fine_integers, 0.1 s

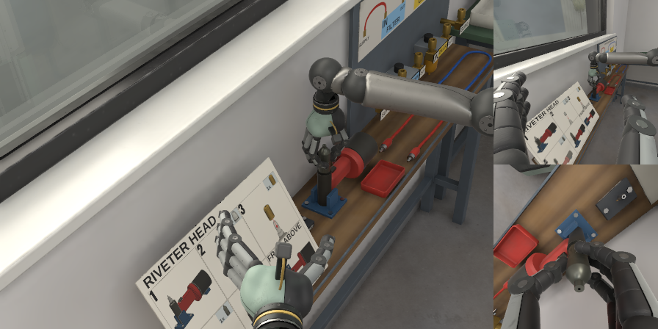R 599 -259 151, 1 0 -100, 76 65 1, 23, tips 0 -18 144, 23 8 143, 0 23 147, -23 7 143. L 465 334 484, 41 -91 -7, -90 -39 -21, 126, tips 0 76 145, 23 -74 147, 0 -74 147, -23 -74 147. Base. Camera 190 906 1127, 37 -69 -62, -91 -42 -8
59861,-25881,15058,13159,28452,49,2256,0,-1775,14393,2303,777,14345,0,2251,14663,-2303,672,14320,46497,33379,48405,15035,-12171,16117,12610,0,7575,14486,2303,-7410,14652,0,-7410,14652,-2303,-7410,14652,0,0,0

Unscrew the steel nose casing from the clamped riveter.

59915,-25792,15154,6027,30783,40,770,0,-885,14049,2303,1019,14426,0,1149,14362,-2303,909,14431,46483,33391,48397,15035,-12184,16123,12610,0,7576,14485,2303,-7410,14652,0,-7410,14652,-2303,-7410,14652,-6,16,3
